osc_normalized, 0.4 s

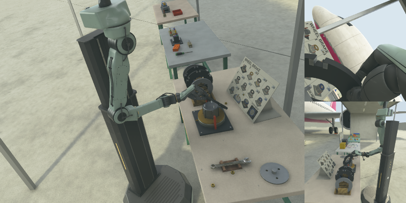R 316 360 229, 78 40 -48, 17 60 78, 0, tips 19 44 148, 22 68 150, 8 54 76, -14 52 67. Base. Camera 1037 -761 1156, -61 56 -56, 75 63 -19

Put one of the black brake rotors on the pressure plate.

[-0.037, -0.125, -0.127, 0.231, -0.059, 0.004, 1.00, 0.010, -0.001, 0.001, 0.000, 0.000, 0.000, 0.000, 0.000, 0.000, 0.000, 0.000, 0.000, 0.000, 0.000, 0.000]
